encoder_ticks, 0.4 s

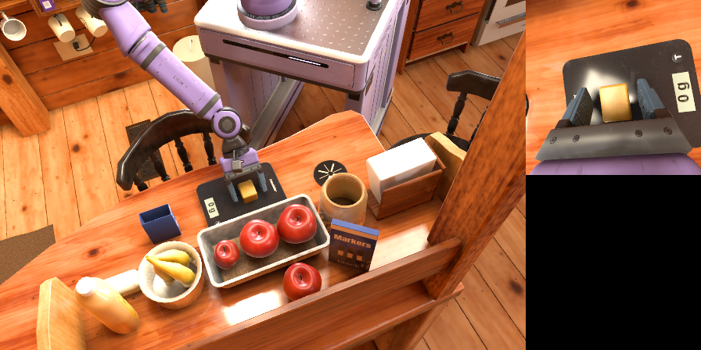R joints 31 75 54 119 -151 30 -95, 803 124 43, 47 46 -75, 71 -71 0, 70. Camera 1341 506 1062, -48 -30 -82, -42 91 -8
2404,2903,2661,3400,333,2388,962,70

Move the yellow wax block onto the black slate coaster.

2404,2902,2661,3400,333,2387,962,36
